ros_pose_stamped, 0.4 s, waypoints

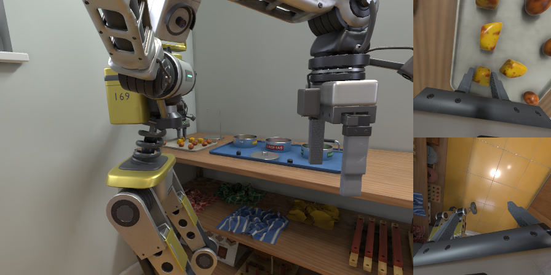R 376 -413 212, 0 0 -100, 0 -100 0, 110. L -73 705 18, 0 0 -100, -48 -88 0, 36. Base. Camera 239 -756 332, -10 97 -20, 99 10 -4
right_pose: {position: {x: 0.3760, y: -0.4132, z: 0.2120}, orientation: {x: -1.000, y: 0.000, z: 0.000, w: 0.000}}
right_gripper: {position: 0.1100}
left_pose: {position: {x: -0.0729, y: 0.7055, z: 0.0180}, orientation: {x: 0.968, y: -0.250, z: 0.000, w: 0.002}}
left_gripper: {position: 0.0365}
base: {forward: 0.0000, left: 0.0000, turn_left: 0.000}

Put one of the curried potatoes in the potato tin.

right_pose: {position: {x: 0.3761, y: -0.4132, z: 0.2120}, orientation: {x: -1.000, y: 0.000, z: 0.000, w: 0.000}}
left_pose: {position: {x: -0.0715, y: 0.7053, z: 0.0320}, orientation: {x: 0.968, y: -0.250, z: 0.000, w: 0.002}}
left_gripper: {position: 0.0335}
base: {forward: -0.0003, left: -0.0001, turn_left: 0.000}
